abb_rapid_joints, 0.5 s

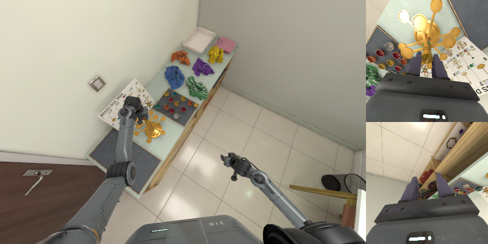R joints -37 39 -11 117 -17 -52 52, 266 -300 235, 35 1 -94, 0 100 1, 46. L joints 27 1 1 62 -18 -90 17, 581 232 285, 0 0 -100, 0 100 0, 29. Torso joints 771. Base. Head -6 69. Camera 216 -6 1078, 36 -4 -93, -10 -99 0
T_ROB_R: MoveAbsJ [-36.8,38.7,-10.9,117.5,-16.7,-51.6,52.2], vmax, fine, tool0;
T_ROB_R: g_MoveTo 45.7;
T_ROB_L: MoveAbsJ [27.3,0.5,1.1,62.5,-18.3,-89.5,16.9], vmax, fine, tool0;
T_ROB_L: g_MoveTo 28.7;
Set_torso [770.6];
Set_base [0.0,0.0,0.0];
Set_head [-5.8,68.7];

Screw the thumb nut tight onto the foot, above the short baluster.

T_ROB_R: MoveAbsJ [-36.9,38.7,-10.9,117.5,-16.7,-51.6,52.2], vmax, fine, tool0;
T_ROB_L: MoveAbsJ [31.9,4.2,1.1,55.1,-48.9,-85.6,-13.9], vmax, fine, tool0;
T_ROB_L: g_MoveTo 0.4;
Set_head [-5.6,68.7];
